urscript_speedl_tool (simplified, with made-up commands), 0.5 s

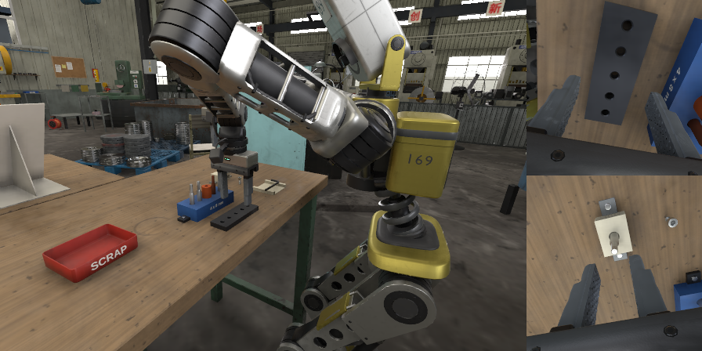R -147 199 912, 0 100 0, 85 0 -53, 30. L -65 272 627, 3 100 4, -85 0 53, 64. Base. Camera 1181, 1 32 95, 100 -2 0

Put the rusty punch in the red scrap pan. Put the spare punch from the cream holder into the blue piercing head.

right: speedl(in_tool([0.001, 0.000, 0.000, 0.00, 0.00, 0.00]), a=5)
right: rq_move(186)
left: speedl(in_tool([-0.011, 0.097, -0.122, -0.01, -0.70, 0.00]), a=5)
left: rq_move(168)
set_base([0.000, 0.000, 0.000])
